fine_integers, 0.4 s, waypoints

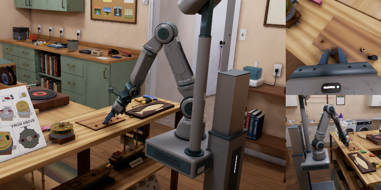R 455 227 36, 43 41 -80, 70 -72 1, 30. Base. Camera -832 1265 658, 67 -68 -28, -70 -71 4
45470,22709,3647,-25747,-10513,-8572,3016,0,0,0

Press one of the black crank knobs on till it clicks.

45473,22721,3436,-25742,-10504,-8576,16,0,0,1
